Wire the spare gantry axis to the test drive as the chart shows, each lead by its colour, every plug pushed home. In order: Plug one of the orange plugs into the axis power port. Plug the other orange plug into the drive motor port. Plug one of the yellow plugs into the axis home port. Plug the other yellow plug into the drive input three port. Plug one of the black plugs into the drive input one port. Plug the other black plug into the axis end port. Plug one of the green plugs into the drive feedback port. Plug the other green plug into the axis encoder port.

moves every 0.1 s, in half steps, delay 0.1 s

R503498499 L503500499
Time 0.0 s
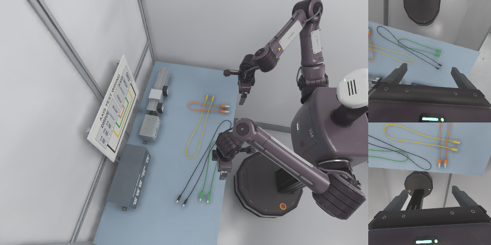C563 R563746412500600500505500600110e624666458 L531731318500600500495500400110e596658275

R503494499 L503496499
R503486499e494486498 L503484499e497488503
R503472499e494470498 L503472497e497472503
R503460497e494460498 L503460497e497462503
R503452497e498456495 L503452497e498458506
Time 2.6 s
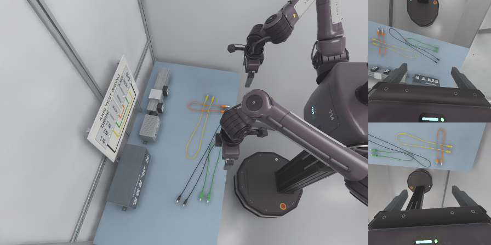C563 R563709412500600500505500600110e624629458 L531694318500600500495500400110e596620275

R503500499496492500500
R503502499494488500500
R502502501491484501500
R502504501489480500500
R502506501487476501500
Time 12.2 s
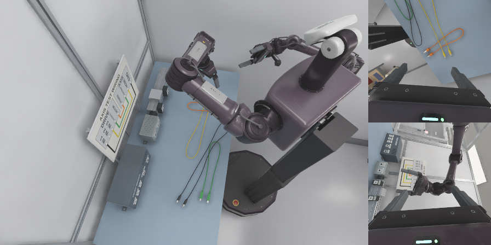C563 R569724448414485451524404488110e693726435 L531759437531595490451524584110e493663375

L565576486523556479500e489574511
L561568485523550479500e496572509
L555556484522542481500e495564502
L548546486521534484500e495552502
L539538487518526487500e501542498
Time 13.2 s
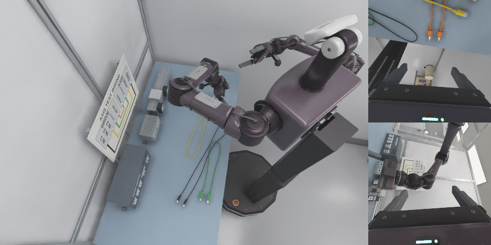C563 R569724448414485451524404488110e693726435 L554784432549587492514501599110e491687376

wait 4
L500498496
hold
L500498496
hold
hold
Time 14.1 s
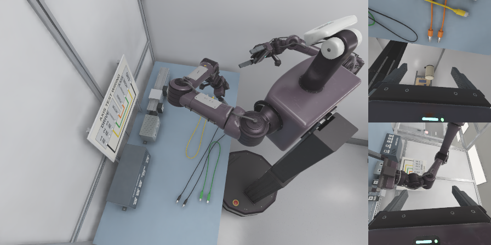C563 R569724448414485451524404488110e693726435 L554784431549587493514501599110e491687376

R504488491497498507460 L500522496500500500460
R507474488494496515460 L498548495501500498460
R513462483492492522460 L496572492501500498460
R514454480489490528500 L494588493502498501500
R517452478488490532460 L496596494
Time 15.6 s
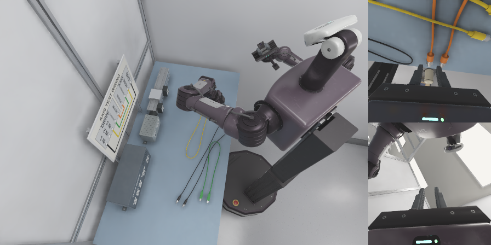C563 R581691436465420451583449523024e676747419 L553815430550586494513500599032e499704380

R511478489494494515500
R505488493497498507500
hold
hold
hold
L499520497
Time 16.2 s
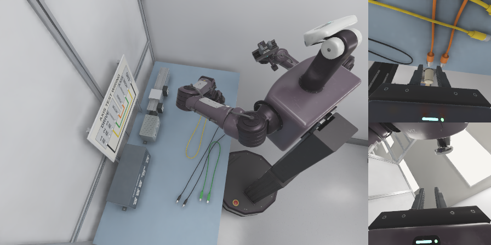C563 R582688435472417452586456527024e673749418 L553815430550586494513500599032e499704380

L499540497
L501544498
L501536498
L501520498
L499506497502502501500
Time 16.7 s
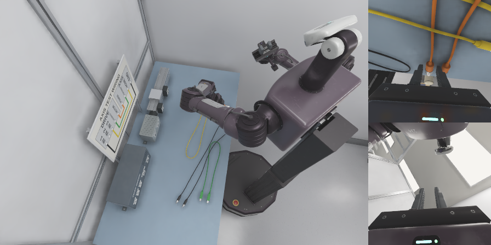C563 R582688435472417452585456527024e673748418 L553825430550586493513500599032e503711382

hold
L499498497500500500468
L501498498
hold
hold
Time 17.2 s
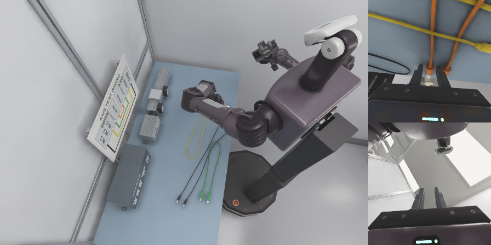C563 R582688435472417452585456527024e673748418 L553825430550586493514500599023e504711382

hold
hold
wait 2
L499474497
L499446497
L495424496500496500500
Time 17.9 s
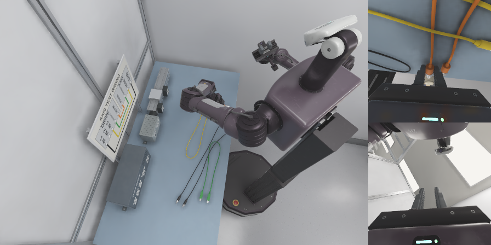C563 R582688435472417452585456527024e673748418 L552819431550587494513500599020e501707381

L491418490500490500500
L482436487500478500500
L472464483500468500500e458480446
L467486481500464500500
L466496483500462500500
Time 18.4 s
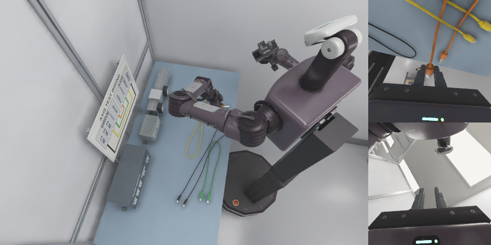C563 R582688435472417452585455527024e673748418 L547806427549587505491500600020e489700368

L466500483500462500500
L467500481500462500500
L467500481500462500500
L467502481500462500500
L466502483500462500500
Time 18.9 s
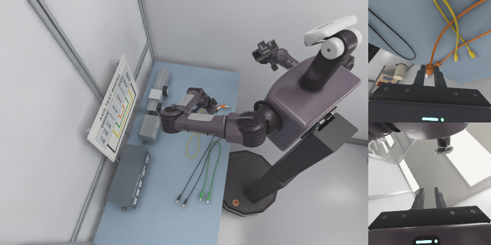C563 R582688435472417452585455527024e673749418 L537806423544587522455500589020e483702351

L466500483500462500500
L465500480500462500500
L464500482500462500500e494498453
L465500480500462500500e496496458
L465500480500462500500
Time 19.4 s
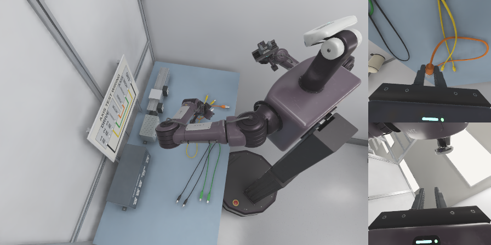C563 R582688435472417452585455527024e673748418 L527806418533587536426500567020e481701336

L467500481500464500500
L465502480500464500500
L465502480500462500500
L465500480500462500500
L465498480500462500500
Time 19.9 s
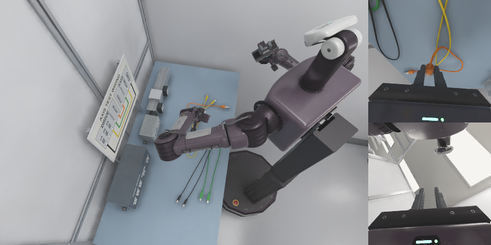C563 R582688435472417452585455527024e673748418 L516807413519587545407501537020e481701325

L463500480499462502500
L465502478499462502500
L465500480502462501500
L463500478500462500500e502494484
L463500478500462500500
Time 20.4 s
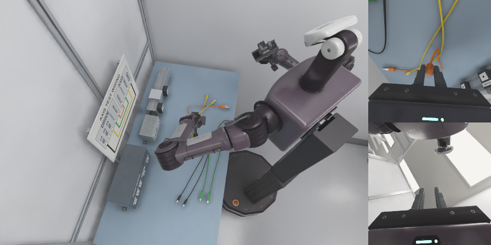C563 R582688435472417452585455527024e673748418 L506807408501587549400500501020e482700317

L463500480500464500500
L463500478499462502500
L464500476499462502500
L464500476500462500500
L464500476500462500500
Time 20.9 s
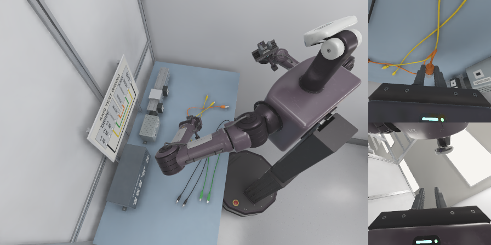C563 R582688435472417452585455527024e673748418 L495808402483587546406500465020e483700313

L466500477500462500500
L465500478500462500500
L464500476498462499500
L465500474497462501500
L465500474499462502500e498500506
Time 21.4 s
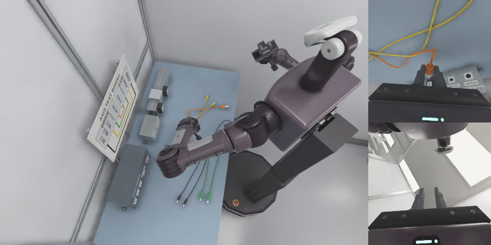C563 R582688435472417452585455527024e673748418 L485808396468588536425500434020e484700311

L465500474500462500500e497498507
L464498476500462500500
L467500475500464500500
L467500473500464500500
L467500473498462499500
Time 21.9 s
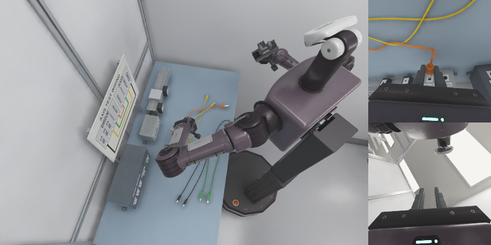C563 R582688435472417452585455527024e673748418 L475809389458588523453501412020e484700312

L466502477498462499500
L458516482500468500500
L450530490500474500500
L456532497500486500500
L468526501499494502500
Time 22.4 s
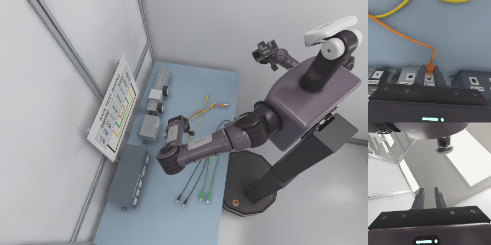C563 R582688435472417452585455527024e673748418 L463814385454588510478500402020e484705316

L485514501
hold
hold
hold
L502498501
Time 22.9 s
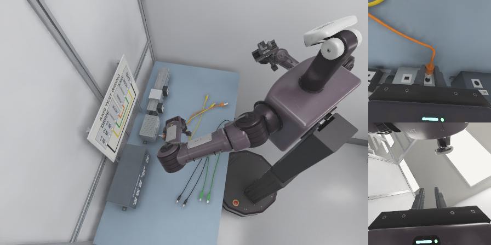C563 R582688435472417452585455527024e673748418 L461816385453588510479500402020e484706317

hold
hold
hold
L503498499
hold
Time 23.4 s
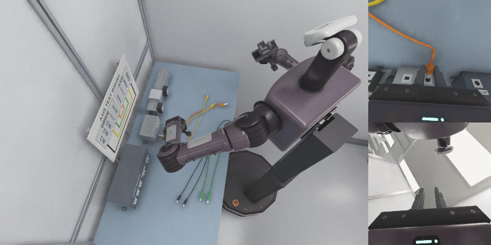C563 R582688435472417452585455527024e673748418 L460816386454588510479500402020e484706318

hold
hold
hold
hold
hold
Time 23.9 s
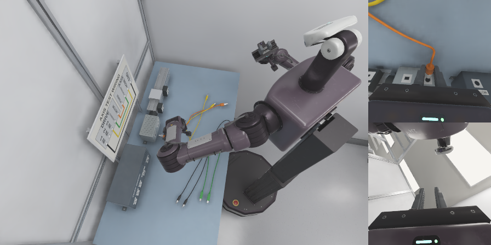C563 R582688435472417452585455527024e673748418 L460817385454588510479500402020e484706318

hold
hold
hold
hold
hold
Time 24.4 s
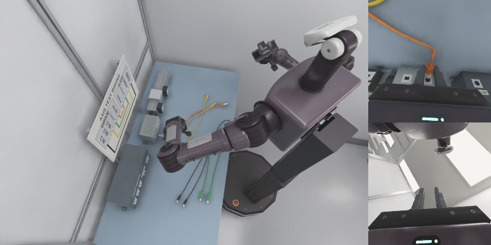C563 R582688435472417452585455527024e673748418 L460817385454588510479500402020e484706318

hold
L489498502
L476498506e495496513
L476498506
L484498503
